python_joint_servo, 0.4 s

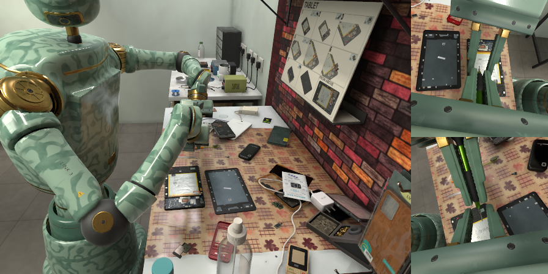R joints 57 26 -45 117 105 -99 8, 448 -4 127, -1 67 -74, 100 1 -1, 24. L joints 92 45 -85 119 110 -55 -6, 449 23 148, 1 -71 -70, -100 -1 -1, 10. Torso joints 223. Base. Camera 552 -714 553, -8 87 -48, 100 10 1
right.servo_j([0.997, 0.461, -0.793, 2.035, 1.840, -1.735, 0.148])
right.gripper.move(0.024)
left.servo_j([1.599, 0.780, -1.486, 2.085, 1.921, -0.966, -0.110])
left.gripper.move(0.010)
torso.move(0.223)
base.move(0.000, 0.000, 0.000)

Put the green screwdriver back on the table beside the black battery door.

right.servo_j([0.997, 0.460, -0.792, 2.028, 1.841, -1.734, 0.142])
right.gripper.move(0.020)
left.servo_j([1.599, 0.780, -1.485, 2.085, 1.921, -0.966, -0.111])
left.gripper.move(0.000)
